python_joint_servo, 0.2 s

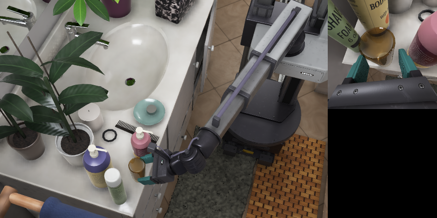R joints 17 155 155 -54 -63 73, 770 -353 55, 22 -82 -52, -97 -26 -1, 66. Torso joints 460. Base. Camera 1242 -103 1257, -51 -19 -84, -31 95 -2
arm.servo_j([0.289, 0.155, 0.155, -0.949, -1.108, 1.267])
arm.gripper.move(0.066)
torso.move(0.460)
base.move(0.000, 0.000, 0.000)

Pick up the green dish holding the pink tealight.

arm.servo_j([0.234, 0.144, 0.144, -0.966, -1.152, 1.302])
torso.move(0.459)
